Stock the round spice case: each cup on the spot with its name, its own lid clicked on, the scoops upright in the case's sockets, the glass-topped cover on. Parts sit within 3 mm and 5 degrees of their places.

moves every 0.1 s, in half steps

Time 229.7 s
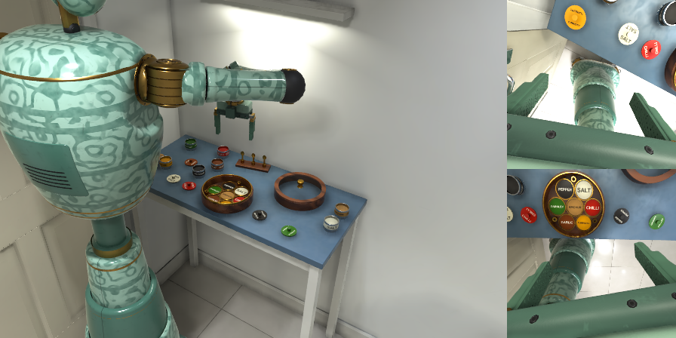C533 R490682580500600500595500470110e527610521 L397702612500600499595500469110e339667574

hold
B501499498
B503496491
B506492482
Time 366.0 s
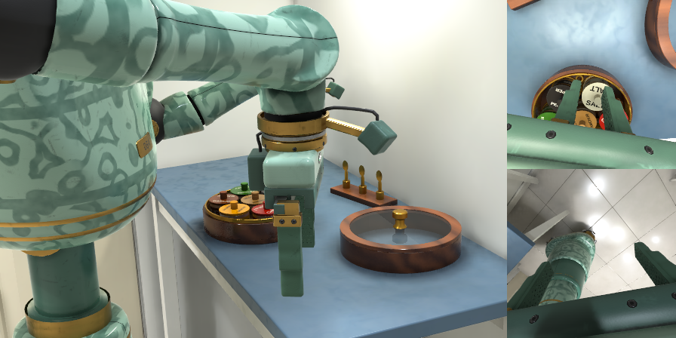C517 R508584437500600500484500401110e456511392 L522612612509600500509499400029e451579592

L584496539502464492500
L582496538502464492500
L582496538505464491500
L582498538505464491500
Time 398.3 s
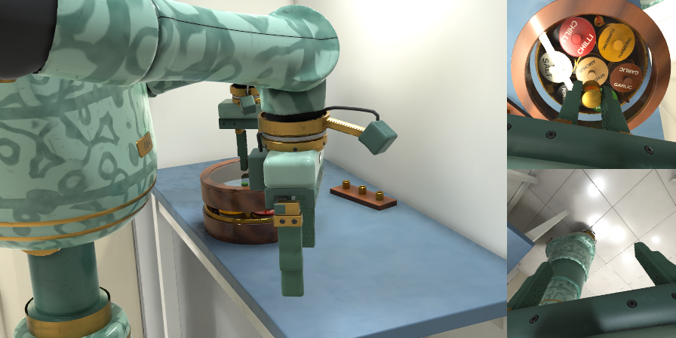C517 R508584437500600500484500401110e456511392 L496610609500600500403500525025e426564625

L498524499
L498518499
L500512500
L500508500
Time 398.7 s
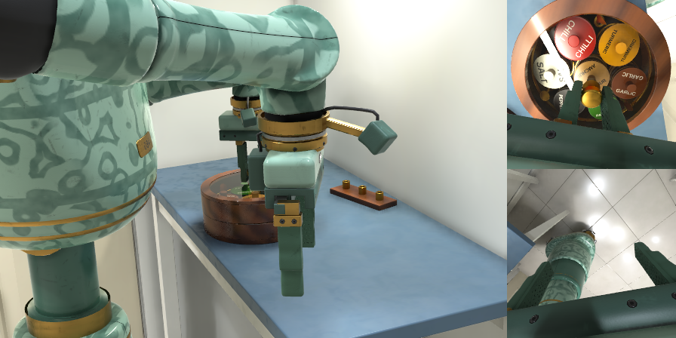C517 R508584437500600500484500401110e456511392 L496615609500600500403500525025e425566622

hold
hold
hold
L498504499500500500535
hold
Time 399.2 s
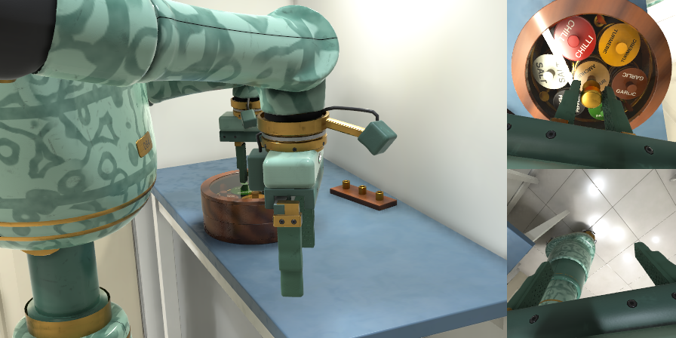C517 R508584437500600500484500401110e456511392 L496616609500600500403500525046e425566622

hold
hold
L500486500
L500462500
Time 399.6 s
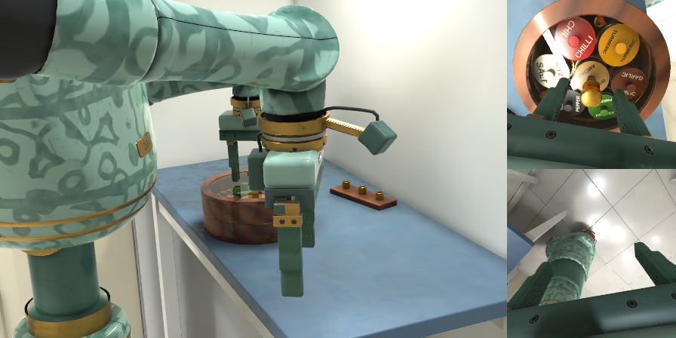C517 R508584437500600500484500401110e456511392 L496614609500600500403500525060e425566622

L495436497500502500500e508480530
L487416495e511466548
L477420488500504500500e507458555
L466446482499506502500e493464540
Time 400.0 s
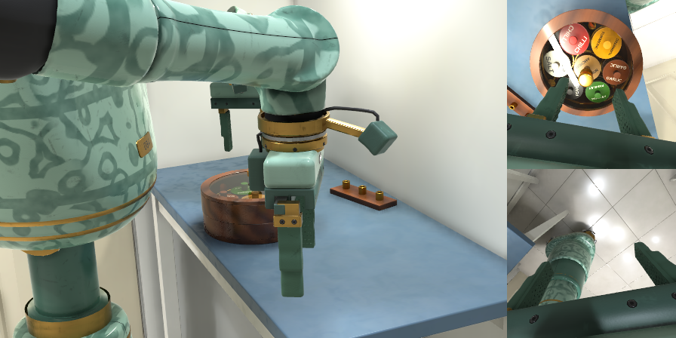C517 R508584437500600500484500401110e456511392 L492598607501600501404500528060e426559631

L468474483e487480518
L482490491e491492507
Le500498504
hold
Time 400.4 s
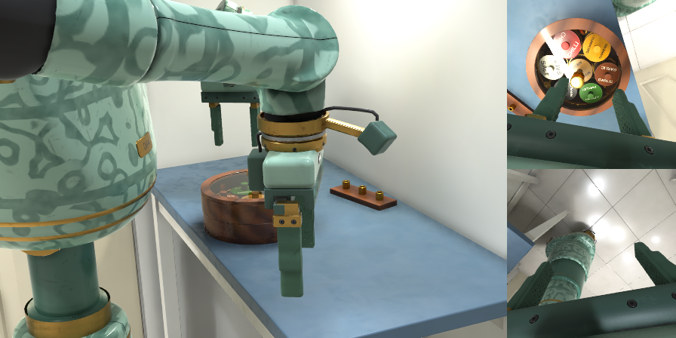C517 R508584437500600500484500401110e456511392 L489596605500600500404500528060e425557634

hold
hold
hold
hold
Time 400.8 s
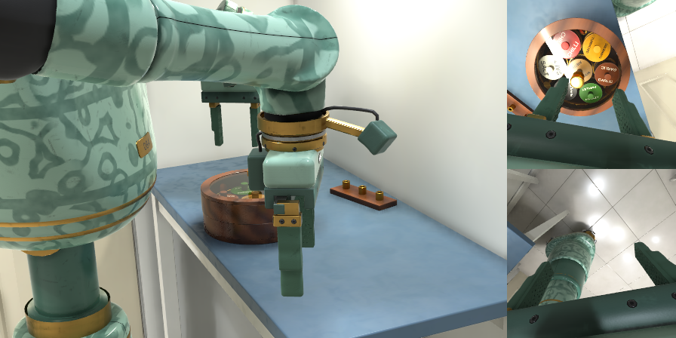C517 R508584437500600500484500401110e456511392 L489596605500600500404500528060e425557634

hold
hold
hold
hold
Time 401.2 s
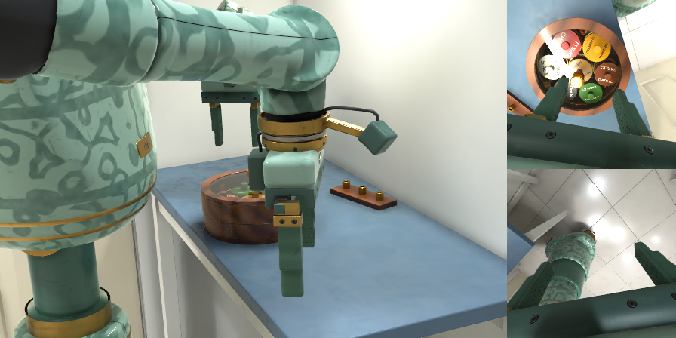C517 R508584437500600500484500401110e456511392 L489596606500600500404500528060e425557634

done
